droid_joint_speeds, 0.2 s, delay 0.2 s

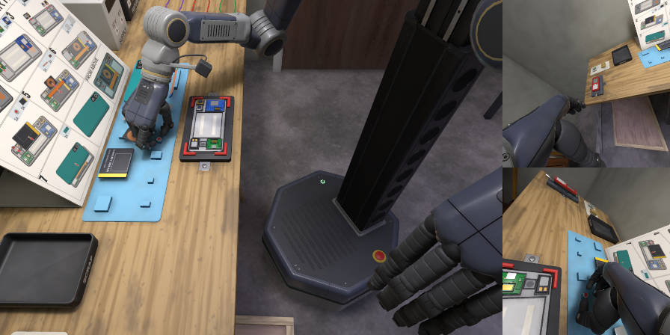R joints 40 25 -50 98 31 -77 -17, 504 -141 859, 0 0 -100, 84 55 0, 9, tips 18 30 106, 18 64 108, 7 44 74, -10 40 66, -21 39 59. L joints -95 -67 145 125 80 -114 19, 334 359 1117, 0 0 -100, -100 0 0, 96, tips 15 12 123, 21 -106 124, 4 -106 125, -13 -107 122, -28 -104 102. Torso joints 588. Base. Camera 536 389 1420, -26 -53 -81, -89 45 -1

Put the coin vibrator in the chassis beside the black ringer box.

[0.00, 0.00, 0.00, 0.00, 0.00, 0.00, 0.00, 0.97, 0.000, 0.000, 0.000, 0.001, -0.005, 0.000, 0.000, 0.000, 0.000, 0.000, 0.000, 0.000, 0.000, 0.000, 0.000, 0.00, 0.00, 0.00, 0.00, 0.00, 0.00, 0.00, 0.00, 0.000, 0.000, 0.000, 0.000, 0.000, 0.000, 0.000, 0.000, 0.000, 0.000, 0.000, 0.000, 0.000, 0.000, 0.000, 0.000, 0.000, 0.000, 0.00]
